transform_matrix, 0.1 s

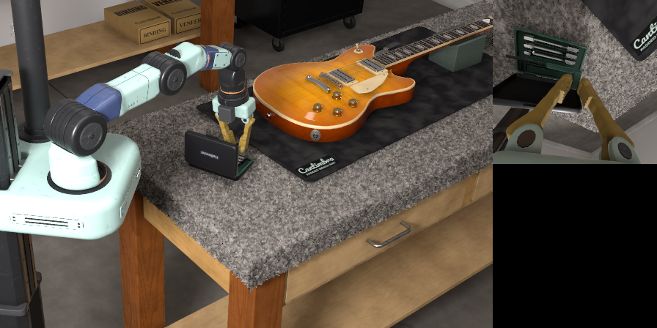R 316 359 86, 9 5 -99, 93 -36 7, 12. Camera 460 -1216 1080, -6 83 -55, 99 11 4
matrix: 0.357 0.929 0.095 0.316 0.931 -0.362 0.046 0.359 0.077 0.072 -0.994 0.086; gripper: 0.012

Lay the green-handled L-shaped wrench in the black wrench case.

matrix: 0.357 0.929 0.093 0.315 0.931 -0.362 0.047 0.359 0.078 0.070 -0.994 0.085; gripper: 0.008
